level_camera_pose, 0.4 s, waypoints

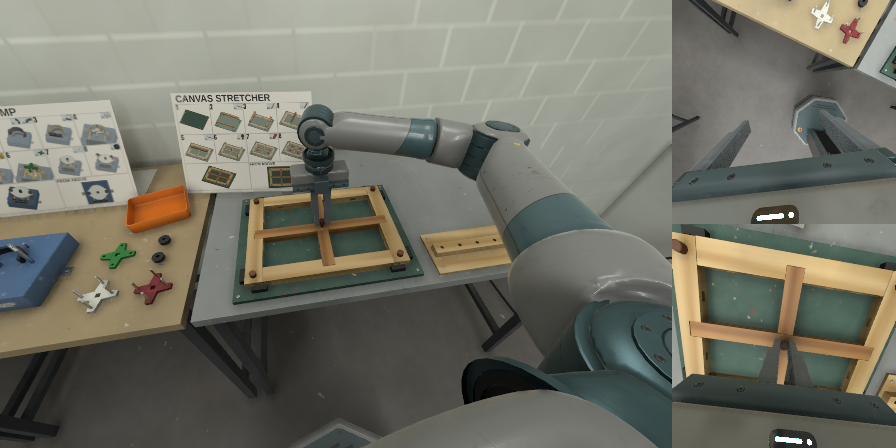R -37 511 509, 0 100 -1, 98 0 18, 15. L -513 262 -4, 1 100 0, 75 0 66, 128. Base. Head -25 46. Camera 564, 0 72 69, 100 0 0
R491628377500600499598500518015 L372566249501600500575500566128 B500500500 E500500

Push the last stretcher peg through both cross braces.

R491631377500600500599500517011 L372566249500600500575500566128
